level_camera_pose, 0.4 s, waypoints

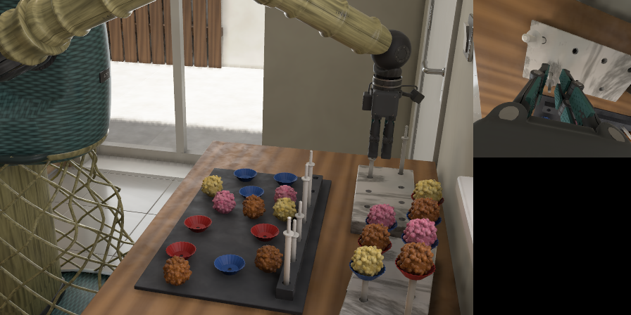R 335 518 1244, 0 100 0, -23 0 -97, 22. Base. Camera 627, 0 40 92, 100 0 0
R584629561500600500477500403022 B500500500

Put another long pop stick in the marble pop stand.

R576614554500600500477500403022
